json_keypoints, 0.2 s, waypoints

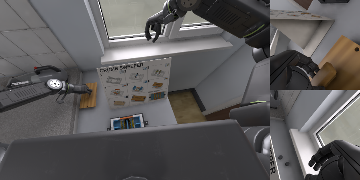R 521 -117 381, 0 0 -100, 76 64 0, 14, tips 13 26 104, 20 52 105, 5 53 105, -9 34 55, -18 33 50. L 441 306 53, 26 2 -97, -8 100 0, 21, tips 12 -23 105, 21 -56 106, 6 -57 105, -8 -33 51, -17 -33 47. Base. Head -5 62. Camera 119 -5 652, 47 -4 -88, -9 -100 0
{"right": {"points": [521.7, -117.1, 500.5, 508.6, -127.9, 380.6, 534.3, -106.3, 380.5], "thumb": [12.9, 26.3, 104.1], "index": [20.0, 52.3, 104.9], "middle": [5.3, 52.7, 104.8], "ring": [-8.5, 34.1, 55.4], "little": [-18.1, 33.0, 50.0]}, "left": {"points": [409.4, 304.0, 169.2, 439.2, 326.3, 53.3, 442.4, 285.6, 53.4], "thumb": [12.3, -22.9, 104.6], "index": [20.9, -55.9, 105.8], "middle": [6.0, -56.6, 105.3], "ring": [-8.4, -33.4, 51.3], "little": [-17.5, -32.8, 46.6]}, "base": [0.0, 0.0, 0.000], "head": [-0.087, 1.080]}

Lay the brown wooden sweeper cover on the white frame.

{"right": {"points": [521.2, -117.3, 500.7, 508.2, -128.0, 380.7, 533.9, -106.3, 380.7], "thumb": [13.0, 26.9, 104.1], "middle": [4.6, 52.7, 104.8], "ring": [-8.5, 34.1, 54.9], "little": [-17.7, 33.1, 49.8]}, "left": {"points": [399.3, 305.1, 229.6, 429.2, 317.3, 113.3, 429.8, 291.5, 113.6], "thumb": [14.3, -42.7, 98.1], "index": [19.0, -45.6, 102.9], "middle": [5.4, -48.3, 102.4], "ring": [-8.5, -33.6, 50.2], "little": [-17.5, -32.9, 45.6]}}
